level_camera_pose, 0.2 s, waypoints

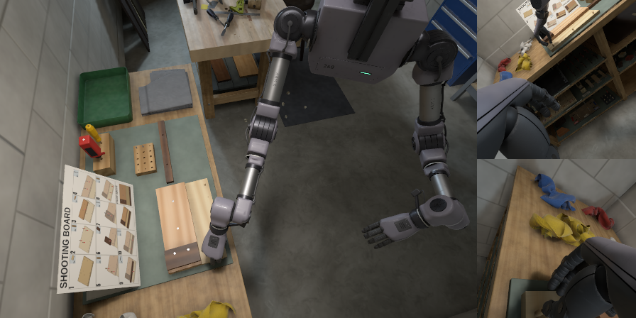R -47 1044 185, 0 100 0, -27 1 -96, 15, tips 15 32 125, 22 61 125, 5 62 125, -11 41 62, -27 39 55. L 532 947 249, 0 100 0, 97 0 25, 88, tips 15 5 124, 25 -98 126, 5 -98 125, -15 -99 122, -38 -94 107. Base. Camera 1109, 2 87 49, 100 -2 0
R488761296500600500473501404015t500500500i500500500m500500500r500500500l500500500 L633737312500600500597500525088t500500500i500500500m500500500r500500500l500500500 B500500500

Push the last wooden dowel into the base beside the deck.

R488763296500600501472501404014i500500499r500499503l500499503 L633737312500600500597500524087t501499500i500501500m500500501l499497499
